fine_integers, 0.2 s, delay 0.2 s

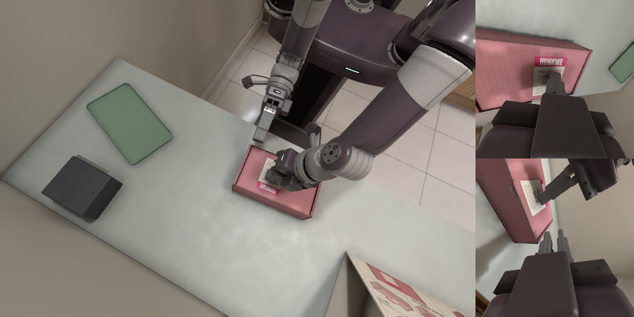R 455 -71 967, 96 10 -28, 28 3 96, 14. L 521 0 935, 5 -41 -91, 9 -91 41, 0. Base. Camera 728 -28 1488, -35 -11 -93, -47 88 7
45520,-7111,96658,13488,15030,11296,1432,52074,-32,93511,27180,1417,462,0,0,0,0

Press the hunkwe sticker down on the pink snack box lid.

45595,-7151,96608,13496,15042,11279,1432,50611,-198,94505,27197,1436,370,22,-5,-3,-1
